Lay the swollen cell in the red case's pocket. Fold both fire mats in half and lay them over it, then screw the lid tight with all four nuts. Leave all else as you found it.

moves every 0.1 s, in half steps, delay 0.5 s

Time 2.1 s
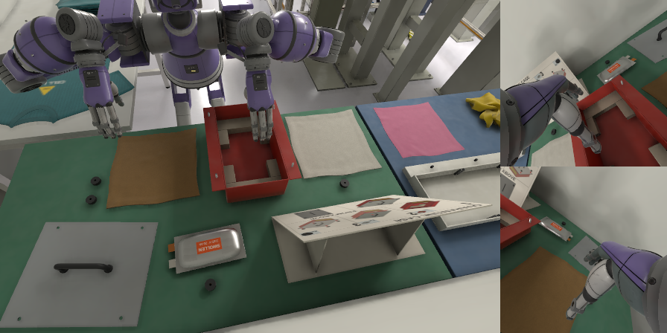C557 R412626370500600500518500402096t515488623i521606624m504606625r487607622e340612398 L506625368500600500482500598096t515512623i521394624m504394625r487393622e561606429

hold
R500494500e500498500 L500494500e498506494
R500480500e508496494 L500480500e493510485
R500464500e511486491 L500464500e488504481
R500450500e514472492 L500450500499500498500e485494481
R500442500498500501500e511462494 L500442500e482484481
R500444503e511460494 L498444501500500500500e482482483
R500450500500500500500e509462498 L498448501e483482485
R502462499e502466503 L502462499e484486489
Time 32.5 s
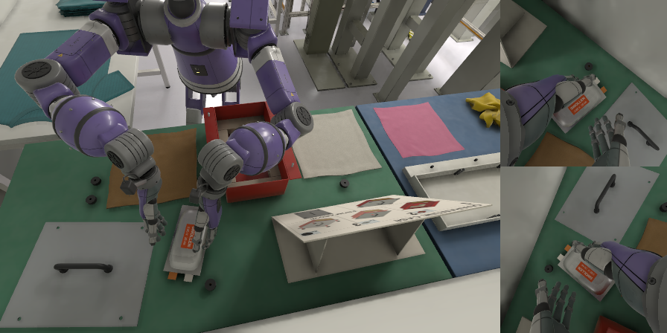C557 R460648302573563474432571481028t568588586i532628610m506635620r479629612e385597367 L462646301418557493444425536030t569412587i532372610m506363617r479371612e533627367

R500512500m500504496 L500512500
R502524499 L500526500
R502540499 L498540501502498499500
R503550498m500503497e501520502 L498550501
R502554499499500498500m500503497e503522500 L496552501
R502544499m500504496 L498546501
R500536500m500504496 L500534500
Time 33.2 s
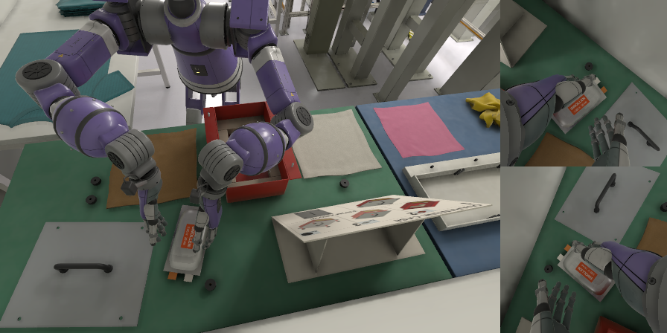C557 R460649302573563474432571481028t568588586i532628610m506635620r479629612e385599367 L462648301418557493444425536030t569412587i532372610m506363617r479371612e533628368

R500526500 L500528500501500502500
R500516500m500503497 L500516500
R500508500m500504496 L500508500
Rm500499499
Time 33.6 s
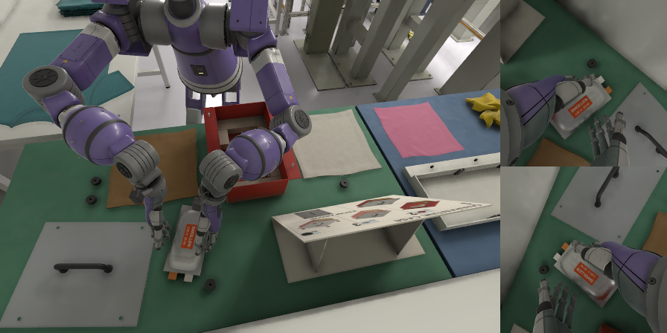C557 R460658301573563474432571481028t568588586i532628610m506634620r479629612e386602367 L462657301419558493444425535030t569412587i532372610m506363617r479371612e533631369

Rm499505495 Lm499499499
Rm499506493 Lm498498499
Rm499507492r499501499 Lm498498498
Rm499506492 Lm498497498
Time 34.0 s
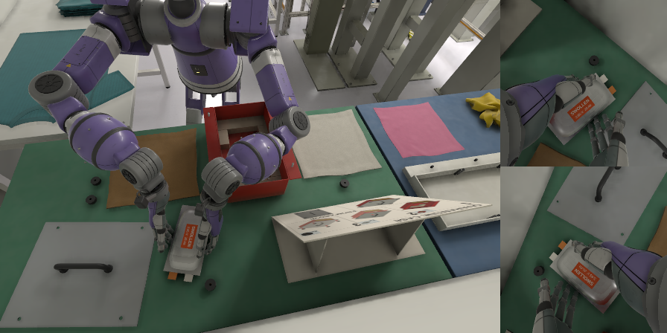C557 R460663301573563474433571481028t568588586i532628610m506634620r479629612e386605367 L462662301418557493444425535030t569412587i532372610m506363617r479371612e533634371

Rm498505493
Rm498502496
Rm498500499
Rm500498503 Lm498496498
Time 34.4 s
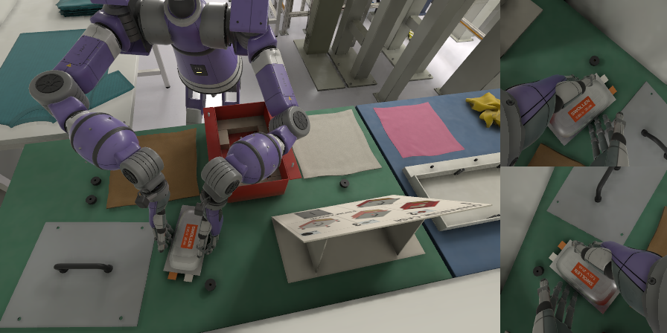C557 R460663302573563474432571481029t568588586i532628610m506635620r480629612e386605367 L462662301419558493444425535029t569412587i532372610m507364618r479371612e533634371

R503504498m501498504 L497506500m498496497
R508506497m501497505 L493506501
R512506496m501496505 L490506500m497497497
R515506496m501497504 L487506500501500502500
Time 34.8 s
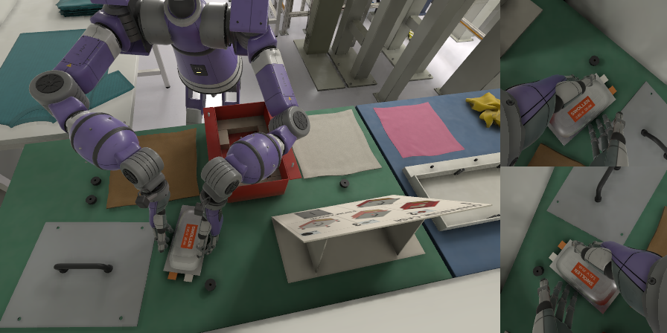C557 R460663302573563474432571481030t568588586i532628610m505639612r479629612e386605367 L462662301419558493444425535030t569412587i532372610m506364617r479371612e532634371

R518508497m501496504 L486506501
R519508495m501494505 L484506502
R519508495m501491507 L481506502m498502502r501502501
R520506497 L481506502m498504504r501503502
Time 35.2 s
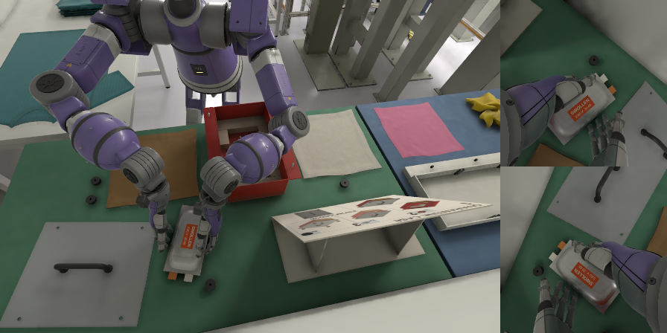C557 R461663302572564473431570481031t568588586i532628610m505640614r479629611e388605367 L461662301419558493443425535031t569412587i532372610m506361616r479371612e532634370

R519504498m500491507r501497503 L483506501m498506505r501505503
R516502498m499490507r501495504 L484502502m498509507r501506505
R512496499r502493505 L486498501m498510508r501508506
R510490500r502492506 L488490501m498511508r502510507e502494499
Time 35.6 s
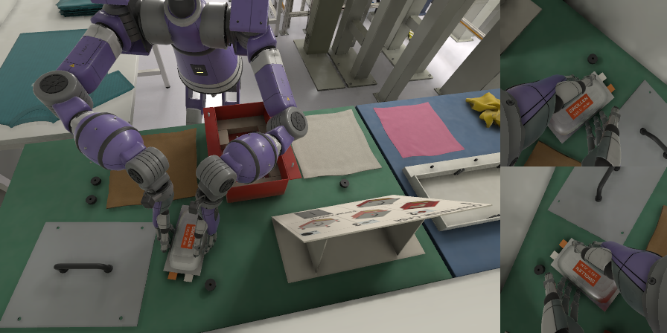C557 R462663301571565473430569482033t568588586i532628610m505644612r479631610e390605366 L459662302420559492442426535033t569412587i532372610m506358612r479368610e531634370

R510480500m499488508r501492506 L488482501m498513509r502511508
R511470501m500487508r501491506 L490470503m500513509r502512508
R510462503m500486508r502490506 L490462503m501513508r502511508
R511452501r502491506 L490452503r502510507
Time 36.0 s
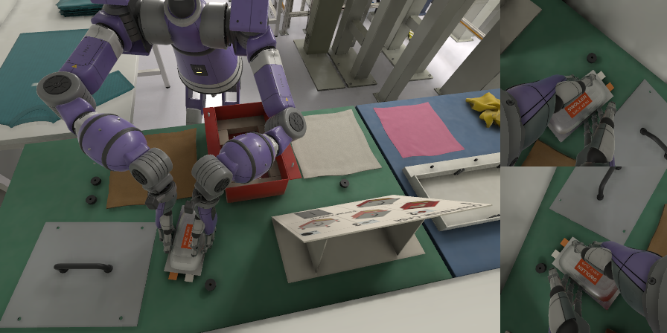C557 R464663301571565473430569481032t568588586i532628610m507643613r479634608e391605366 L458662302421560492441427535033t569412587i532372610m506356612r478365607e529633369

R511440501m501487507r501493505e496466498 L490444503i499500501m502511507
R511428501r501493505 L490432503m502509506
R511420501 L487424503m503509506r501506504
R511414501m500489507 L487416503
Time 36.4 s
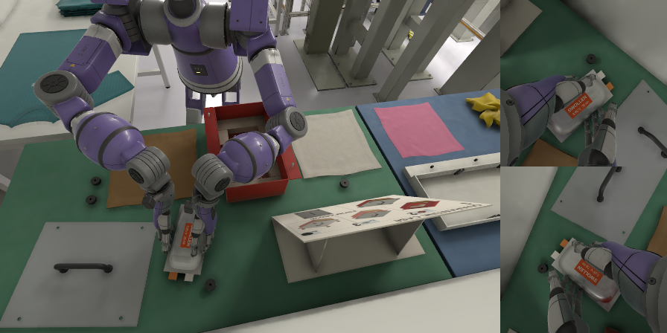C557 R464661301572565474431570482031t568588586i532628610m505640615r479632609e390604366 L458659301420560492442426534032t569412587i532372610m503360614r479369610e530632369

R512414503 L487416503r500505503e491456482
R516414505499496496500m501490507 L492416506i498501500m502508505r500504503
R525420513r501495503 L501420514499500506500m502507505r500504502
R535432526499494496500i500500501m502490506 L512434529501496504500r500504502
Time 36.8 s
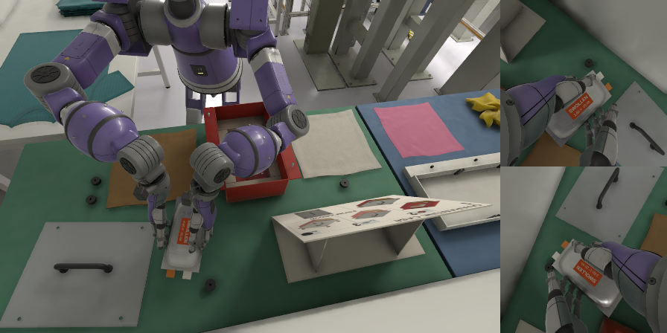C557 R463648301572564473431570481030t568588586i532628610m505637616r479629612e389596366 L459647301420559492442426534030t569412587i532371610m504363617r480373613e530626365

R548448539499490496500m502491506r501496503e511470501 L525448542501494504500r500504502
R558460549499488496500 L535462551501494504500i499502502m502508505r499503502e555484518
R564476557499488496500r500497502 L541476557501492504500e568486529
R568482561499488496500 L547482560499492506500i500503503r499502502e565494535
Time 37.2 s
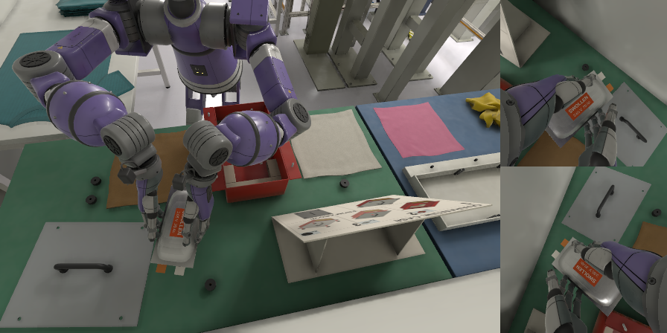C557 R464631301572564474431570481029t568588586i532629610m505636617r479628612e390588366 L459630302420559492442426534030t569412587i532371610m505364617r480372613e529617363

R567494564500486497500 L546496563501492504500e561508539
R570494565499486496500i500499500m502491506 L547496564501492504500i500504502e567494544
R570498565499486496500i499498500 L547498564501490504500e572488550
R569496563499486496500 L549498563501492504500r499503502e567490554
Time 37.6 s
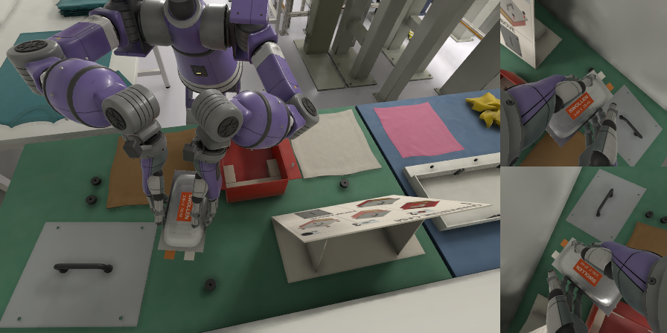C557 R472622309574564478432570477030t568588586i532629610m505637617r480629612e392582366 L467621310420559487440426531031t569412587i531370609m505362617r480372612e539614366

R567496564501486494500 L549500563501492504500i499504503
R567496564501486494500i500498502r501497503 L548498562501492504500
R569496566499486496500m502490506 L548498562501492504500
R569496566499486496500 L547498560501492504500i499505503
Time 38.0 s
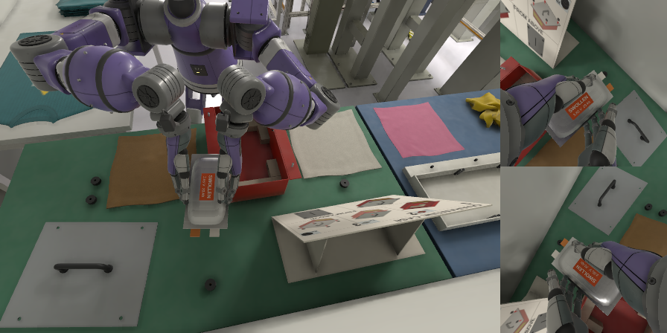C557 R482621320575564483434570473031t568588586i532630610m505638617r479629612e396581366 L477620320421559481438426527031t569412587i532370610m506362617r480371612e550614372

R565496561499486496500i500498502r501495503 L543498558501492504500
R558496551501488494500 L534500550501494504500i499505504
R541496537501492494500i500497502e528488504 L521500534501496504500
R530498525502494496500e516484505 L509498521i499506505
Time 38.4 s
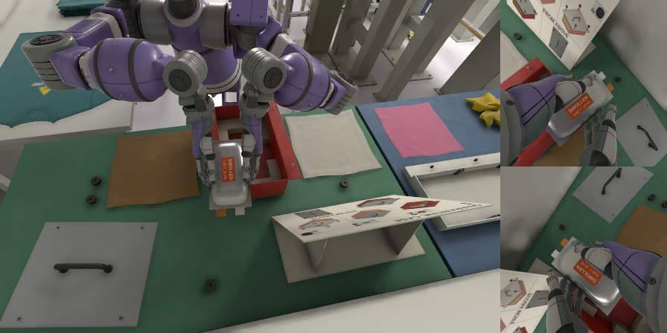C557 R494621333576564489436570468030t568588586i532629609m505638617r479630611e403580365 L489620333423559475436426522031t569412587i532370609m506362617r479371612e563611384

Rm502490506 L497498510i500507504
hold
Li499507504
Rr500496502 L490498500i499507505
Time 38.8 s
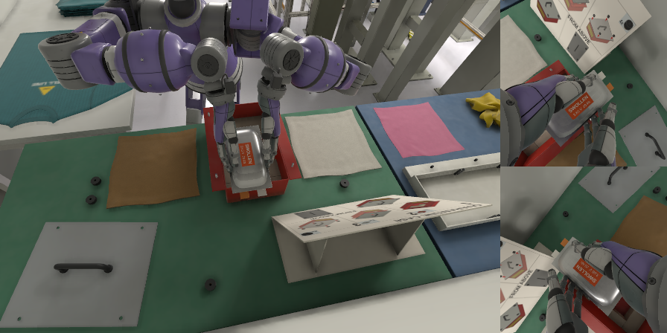C557 R506621345577564495439570462030t568588586i532629610m505638616r480630611e412578366 L501620345425559469435426516031t569412587i532370609m506362616r479370611e575606401

Ri499497502 Li499508505
hold
R511498504i499497503 Li499508505
Li499508506m501508505r499503501
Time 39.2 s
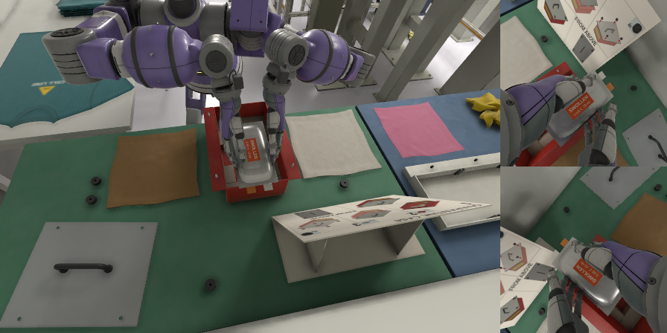C557 R508621347576565496439570462030t568588586i532629610m506637617r480629612e413577366 L503620346426559469434426515031t569412587i532370609m506362616r479371612e576605403

Ri500496503
Li499509506 B499500500
Rr500497502 Lr500501501 B498500500
Rr500498502 B497499500
Li498510506m500508505r500500501 B496499500
B494499500
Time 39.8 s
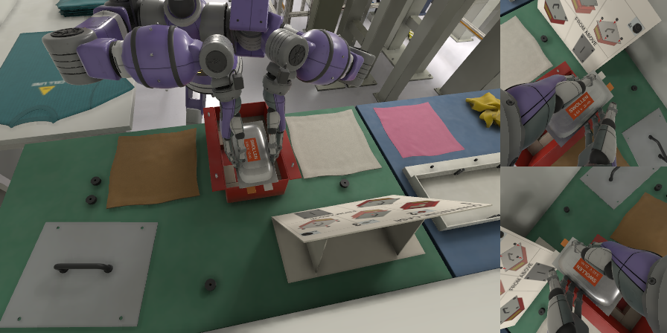C557 R508621347576565496439570462030t568588586i532629610m506638616r479629611e414577366 L503620347426559469434426515031t569412587i532370610m506363617r479372612e576605403

Ri500495502 Lm500507504 B493499500
Rr501497503 B493499500
Ri500495503 Li498510506r501501501 B492499500
B491499500
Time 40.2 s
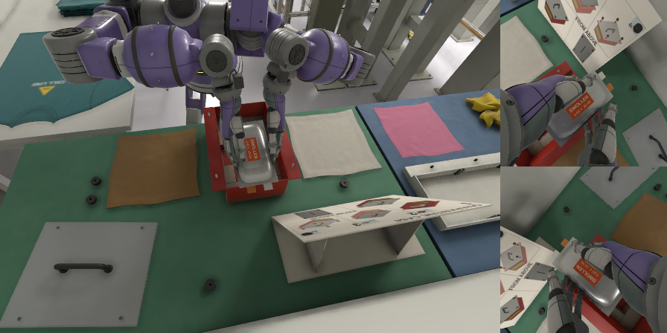C557 R508621348576565496439570462030t568588586i532629610m506638616r479629611e413577367 L503620347426559469434426515031t569412587i532370610m506363617r479372612e576605405

Lm501506504r501502501 B490498500
Li498511506 B490498500
L487498500499502506500i498511507 B489498500
Ri500495504r501495502 B489499499
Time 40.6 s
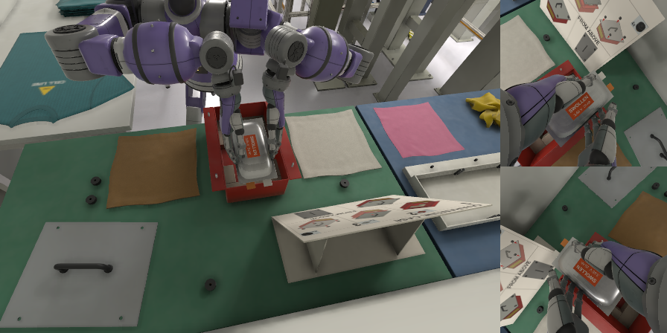C557 R507621351576565496439570462030t568588586i532629609m506637616r479630611e413577369 L503620350426559469434426515030t569412587i532371610m505363617r479370612e576605407

L490500500m501506504 B489499499
Rm502491506 Li497512507 B489498500
B489498500
Ri500494504 Lm501505504 B490498500
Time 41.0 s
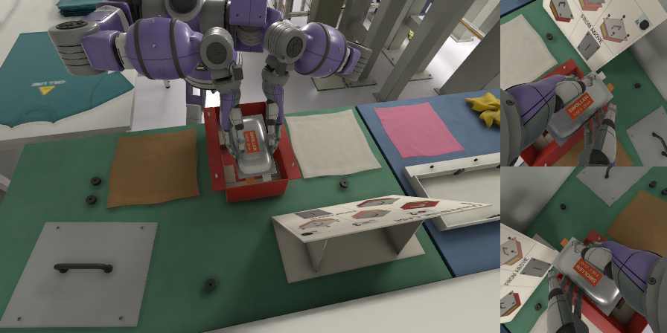C557 R507621355576565496439570462030t568588586i532629610m506637616r479631611e413577373 L502620354426559469434426515030t569412587i532371609m506363617r479371611e575605411

B490499500
Li498513508 B491499500
Rr500498502 B491499500
B492498500
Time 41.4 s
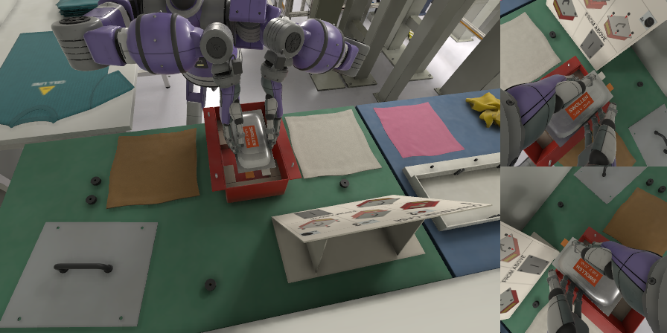C557 R507621359576565496439570462030t568588586i532629610m506637616r480628611e413577378 L502620358426559469434426515031t569412587i532370610m506363616r479371611e575605415

B493498500
B494499500
Ri499493504 Li498513508 B495500500
Lr500501501 B496500500
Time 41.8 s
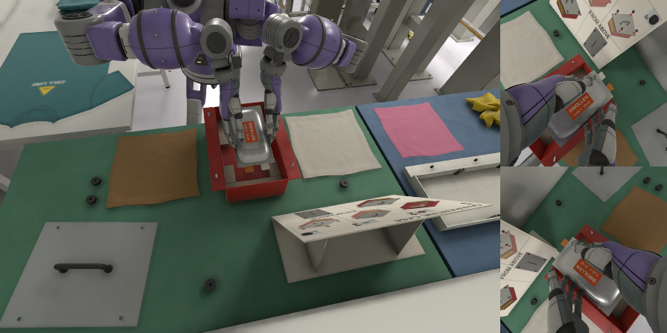C557 R507621364576565496439570462030t568588586i532629610m506638616r480628611e412577383 L502620363426559469434426515031t569412587i532371610m506362616r479371611e575605420

Li498514508m500507505
B499499500
hold
Rr501498502 B498500500
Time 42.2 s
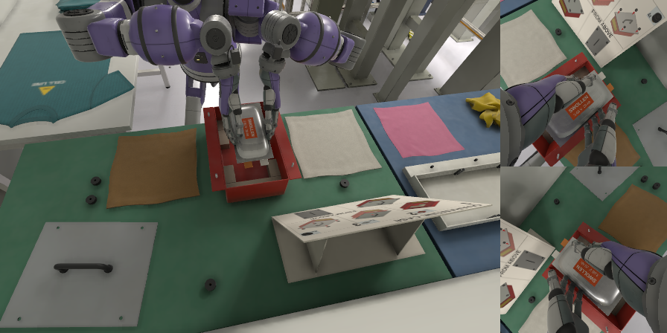C557 R506621366576565496439570462030t568588586i532629610m506638616r479629611e412577386 L501620366426559469434426515031t569412587i532371610m506362616r480371611e574605423

Lm500506504r500501500 B496500500
Ri500493504 B494499500
B493499500
B492499500
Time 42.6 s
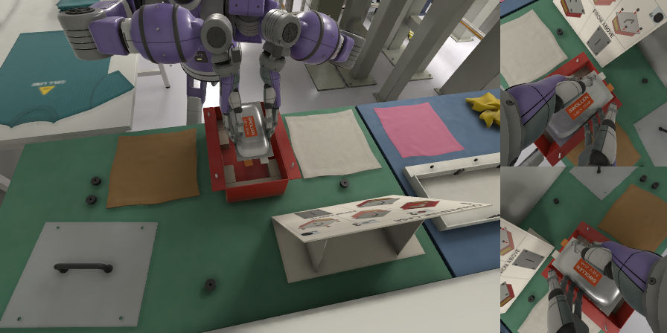C557 R506621367576565496439570462030t568588586i532629610m506638617r479629611e412577387 L501620367426559469434426515030t569412587i532371610m506362617r479371612e574605424

Lm501506503 B490498499
B490498499
Ri500493505 B490498500
Li497514508r500500501 B490499500
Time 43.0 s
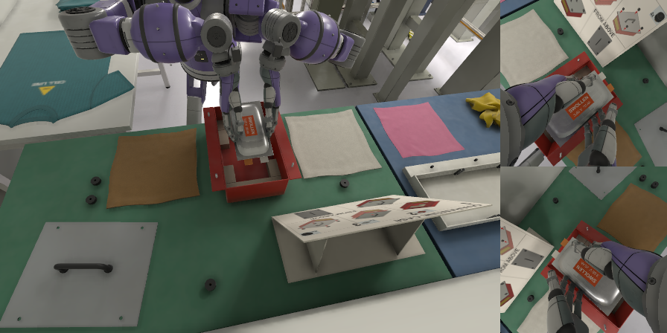C557 R506621369576565496439569462030t568588586i532629610m506638617r479630611e412577388 L501620368426559469434426515030t569412587i532371610m505362617r479371611e574605425

Rr500497502 B491499500
B492499500
B494499500
B495499500
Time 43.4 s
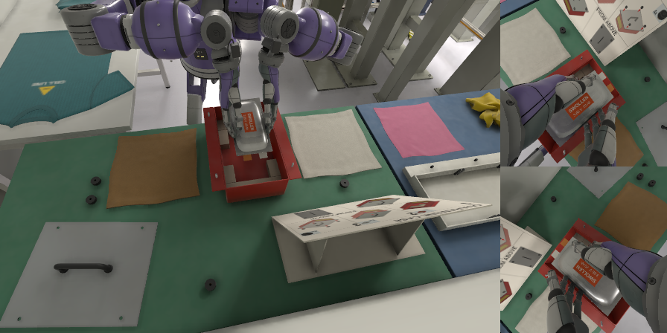C557 R505621373576565496439570462030t568588586i532629610m506638617r479630611e411577393 L500620373426559469434426515030t569412587i532371610m506363617r479371611e574605430

Ri500492505r501497502
Rm502491505 Lm501504503
hold
Rm502491505
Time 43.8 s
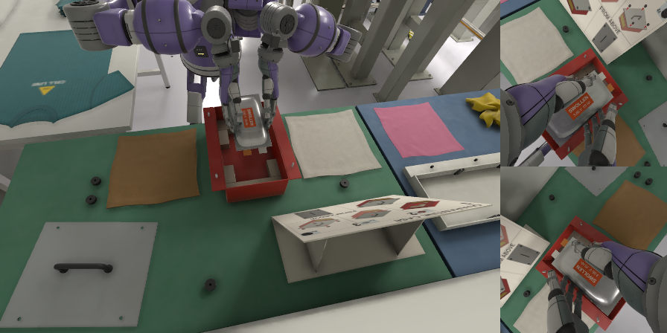C557 R505621377576565496439570462030t568588586i532629610m506638617r479630611e411577396 L500620376426559469434426515030t569412587i532371610m506363617r479370611e574605433

hold
Ri499492505 Lr500502500
Rm502492505
hold
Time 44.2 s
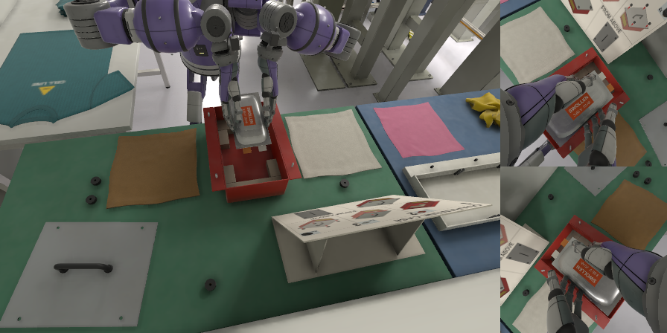C557 R505621378576565496439570462030t568588586i532629610m506637617r479629612e411577397 L500620377426560469434426515030t569412587i532371610m506363616r479370611e574605434

hold
R500506500500500500500m502493505 L500506500500500500500i498515508
R501512502 L498512501r500500501
R504522502499498496500r500498501 L496522501498502504500m500503503r500499500
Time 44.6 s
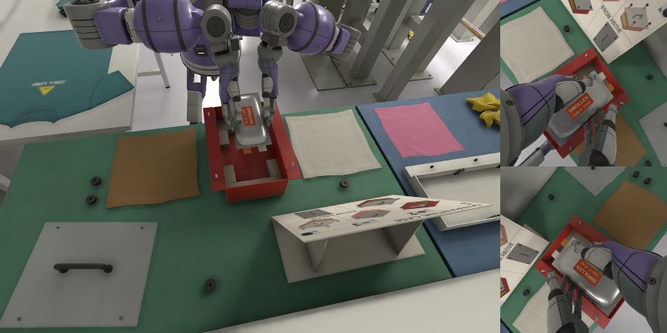C557 R505621378576565496439570462029t568588586i532629610m506637617r479629612e411577397 L500620377426560469434426515030t569412587i532371610m506363617r479371611e574605434

R505528504i500496503m502496503r500499500 L493530501498504507500i499505503
R506536505501496494500i500496503 L493538501i499503502
R506542505501496494500i499496502m502496503r500500499 L493544501499504506500i499502502
R505550504i499496502m501495503 L493550501i499501501m501506504r501501502
R505554504 L494556502i500500501m502507504r501502502
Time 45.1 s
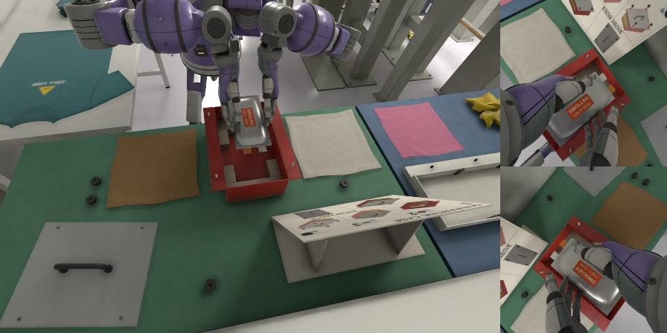C557 R504623377575566495437569463027t568588586i532626612m506635618r480628613e411577397 L501621377427561468433427514026t569412587i531380615m506363617r479371611e574605434

R505558504r500500501 L496560501i500499499m502508505
R505560504i499497502e501556494 L496560501i500498499m502508505r501503502
R505560504i499498502e496568495 L496558501i500498498m502508505r501503502
R505556504500498497500i499498501m500495503e496564498 L496554501i501497497m502509505
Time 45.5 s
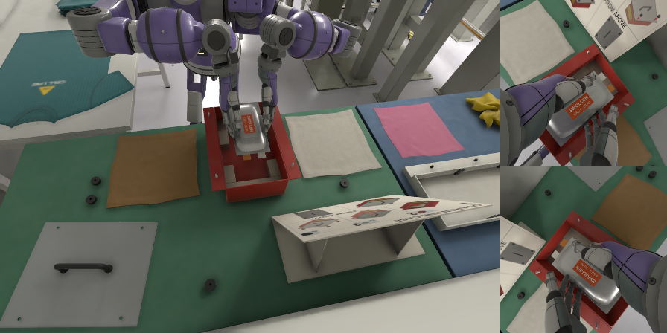C557 R505630378577564496439570462029t568588586i532627611m506637617r480628612e410582396 L501629377425559469435426516028t569412587i531378615m505360616r479369610e576605439

R505550504i499499501e503558500 L494550499i501497497r501503502
R505546504r500499501e500560503 L494546499i500496497
R505542504i499499501e499564506 L494542499i500497498m502508505r500503502
R504538502e501556507 L497538500
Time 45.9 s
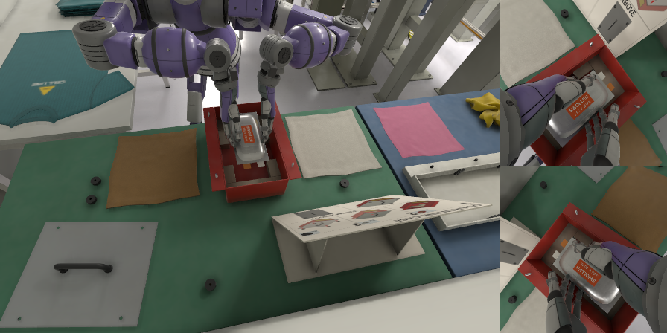C557 R505642378577564496440570462029t568588586i532626612m506637617r479629611e410590395 L501641377425558469436425516029t569412587i531377614m505361615r479369611e577605443

R502530503i499499500e502540506 L497532500
R502524503 L496524501r500502501
R500516503 L498516501i500500501m501507505
R498510501e495520504 L503508500
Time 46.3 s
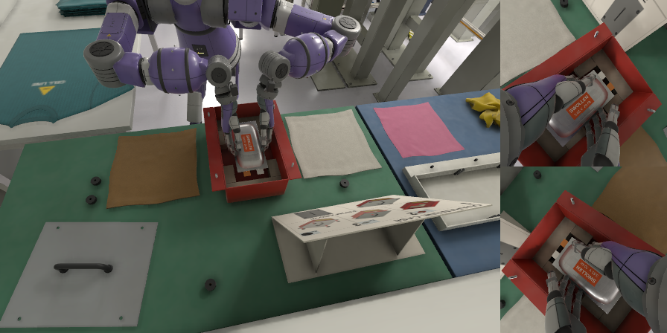C557 R505653378577564496440570461029t568588586i532627611m506638616r479630611e409603395 L501652377425558470436425516030t569412587i532373611m505362616r480370611e577607444

R494504499i500500501e494524505 L506504501
R492502499i500501500e491522505 L507502502m501505504
R492500499m500497502e492512503 L506500501m501504503r501500500
R494500499i500501499 L506500501m501502502r500499499
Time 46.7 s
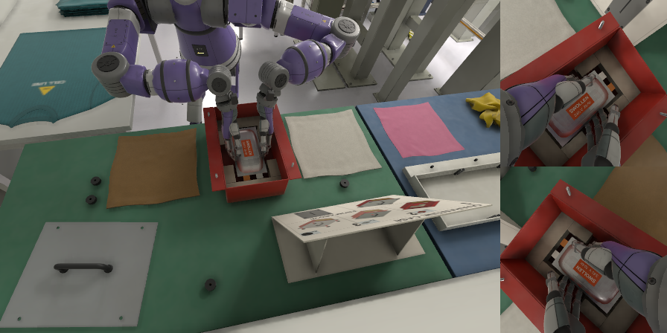C557 R504660378577563496440570461029t568588586i532627611m506637617r479630611e409611396 L501659377425558470436425516030t569412587i532371610m506363617r479371612e577609445

Rm500500501r500501499 Lm500501501r500498499
Rm500500501 Lm500501500
Rm500501500 Lm500500499
Rm500501499
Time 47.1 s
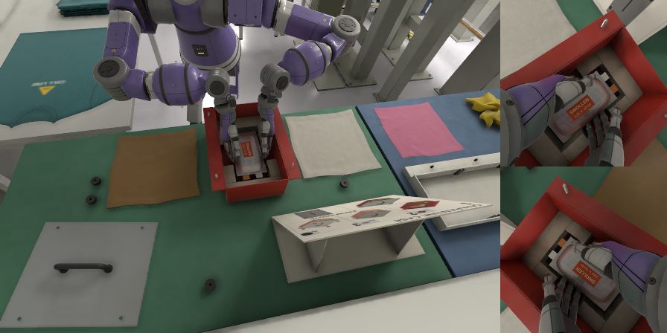C557 R503662378578563497441571461028t568588586i531628611m506634619r479629612e407616397 L502661378424558469436425516029t569412587i532371611m506366619r479372612e578607446

Rm500501498 Lm500500499
Rm499501498 Lm499499499
Ri501503498m499505496r500503498 Li500498498m499496497r499497498
Rm499506496 Lm499495497
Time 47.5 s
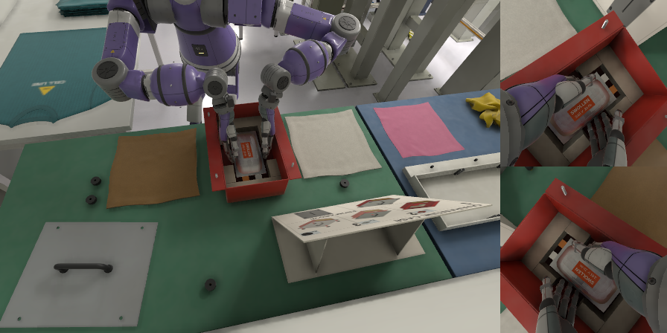C557 R502662378578563497441571461028t568588586i531628610m506635619r479629611e407616397 L502661378424558469436425516029t569412587i532371611m507366619r480370611e578607446

R502500499m499506496 Lm499495497
R502500499m499505496 L504498499m499496497
R502496499m499504496 L504496499500502500500m499496497r500499499
R500490500m499504497 L504490499
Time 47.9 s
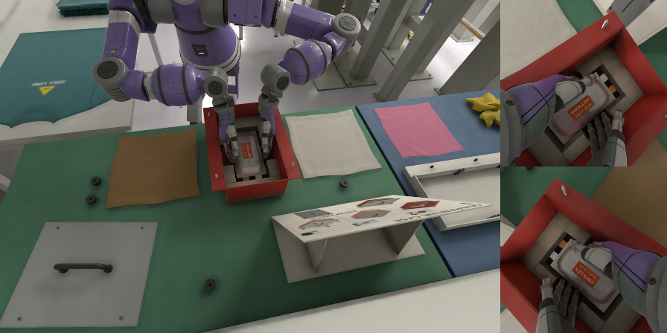C557 R502662378578563497441571461029t568588586i531628610m506636617r479630611e407616397 L502661378424558469436425516030t569412587i532371611m506364617r480370611e578607446

R500482500m500501500 L504482502m500499500
R500474500m500498502 L503474500498500501500m500501501
R502464499 L503464500r500501500
R502450499 L501448502m501502501
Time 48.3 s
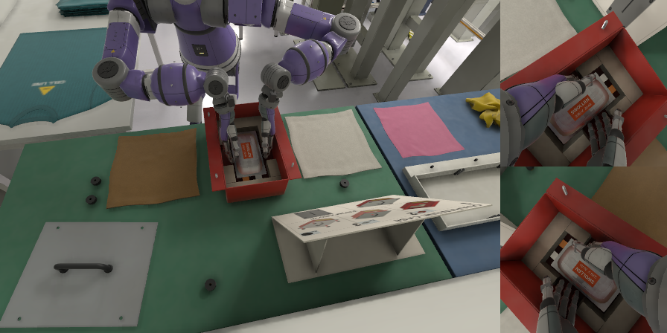C557 R503661378578563497441571461033t568588586i532631609m506640614r479632609e407616397 L503660378424558469436425517033t569412587i532369609m506360614r479368610e578606447

R500434500 L500432500
R498420501500498500500e504452492 L499420498
R494412502500496500500e499444493 L496414498502504499500
R481412502500490503500 L491412495500510497500
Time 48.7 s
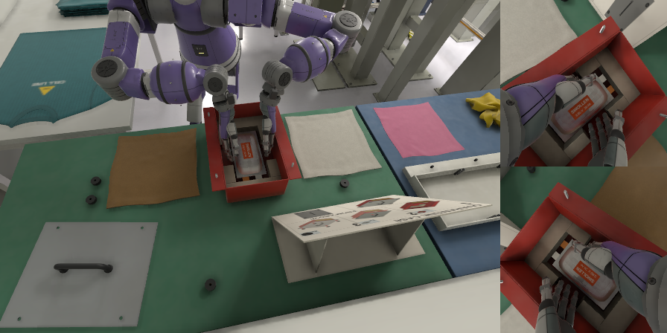C557 R502658378578563497441571461034t568588586i532631609m505642613r479632609e407614396 L503657378424557469436425517034t569412587i532369609m505358614r479367609e578605447

R463424501499482506500 L481424489501518494500
R444444503497470510500 L470444480501528492500
R422460504495460514500 L459462473500538487500
R405480508495452516500 L450482468499546483500
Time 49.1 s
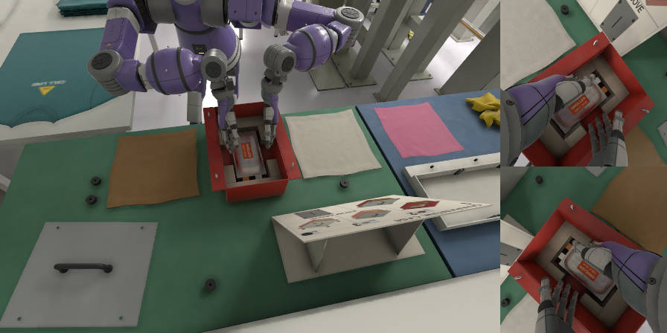C557 R502645378578563497441571461033t568588586i532631609m505641614r479632609e408608395 L503644378424557469436425517033t569412587i532369609m506360615r479368609e578601447

R396494510494446515500 L443496466500552480500
R392502511492442516500e408496521 L437502465498556478500e441500414
R395504511491442517500e413494525 L437504465494554479500e448478429
R400502512488442517500e419496530 L440502465492554481500e451470437
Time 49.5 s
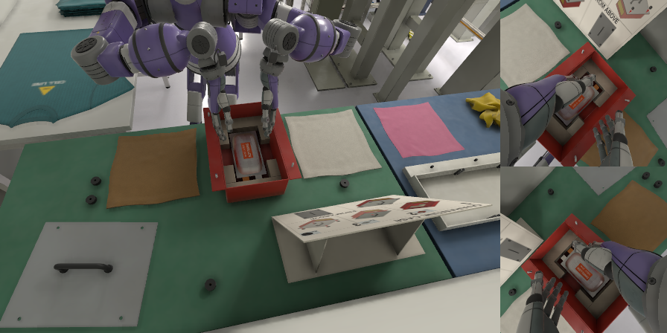C557 R495629379575566506444568453033t568588586i532631609m505641614r479632609e402598394 L500628376423561479436427525033t569412587i532369609m506360615r479368609e574607437

R404504514487440515500e425502533 L439504467490556480500e443480440
R409504513485440514500e429504535 L439504467488556481500e440482445
R414504513484440512500e434504539 L437504468487556483500e445474452
R424504513483440511500e439506539 L438504469485554484500e447476458
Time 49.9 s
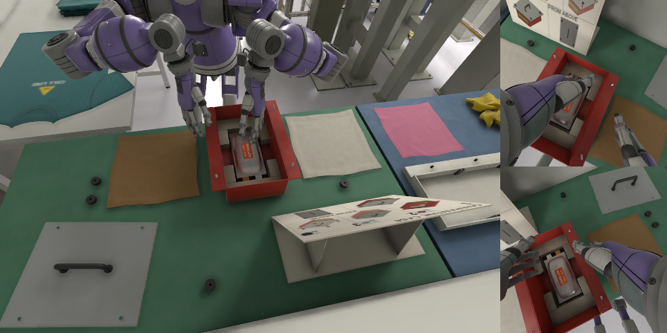C557 R474627381560575528458559431033t568588586i532631609m505641614r479632609e384597398 L489626370430571506440436548033t569412587i532369609m506360615r479368609e562612417

R429504512482440509500e442506540 L437504468483556485500e442484461
R436504512482442506500 L438504469485554487500e443492466
R440504514482442506500 L438506469483554488500e444492470
R448504515481440502500 L437504471480556490500
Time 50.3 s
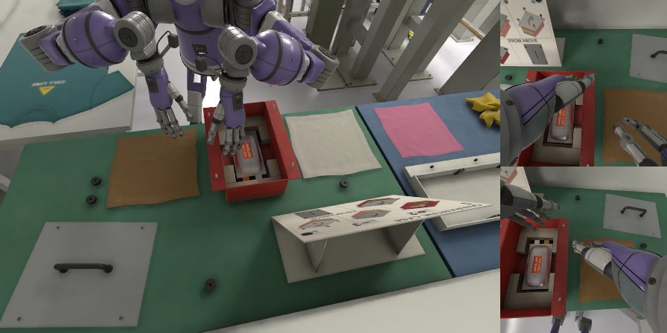C557 R450628385534585541489547412033t568588586i532631609m505641614r479632609e364597406 L475627363450582528459449576033t569412587i532369609m506360615r479368609e548606402

R455506514480440500500 L439504474478556492500
R461506512482442499500 L439506474478554494500
R466504511480442498500 L438506472479554496500
R471504512481442495500 L441506473479554499500
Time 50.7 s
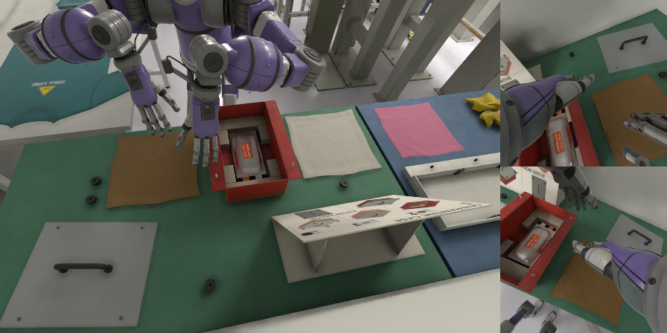C557 R437629387514591540521537409033t568588586i532631609m505641614r479632609e355598413 L465628358470589534484460590033t569412587i532369609m506360615r479368609e538603396

R474506512482440493500 L441506473477556500500
R479506512484442492500 L440506475478556502500
R483504511484442489500 L443506476478554504500
R487504510486444488500e484508528 L446506476479552506500
